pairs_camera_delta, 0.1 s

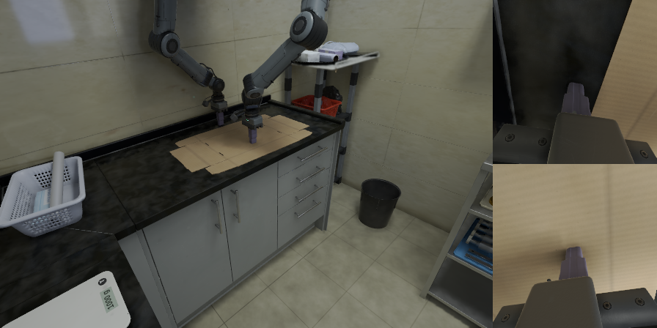R 31 -111 1206, 5 86 51, 59 39 -71, 0. L -142 -229 1428, 6 86 51, 60 38 -70, 0. Base. Camera 1338, -6 -86 -51

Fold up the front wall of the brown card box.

R: position x=+0 y=+4 z=-1 rotation rx=-0.3 ry=-0.1 rz=-0.1 grip=+1 | L: position x=+0 y=+0 z=+0 | base forward=+0 left=+0 turn_left=+0.0
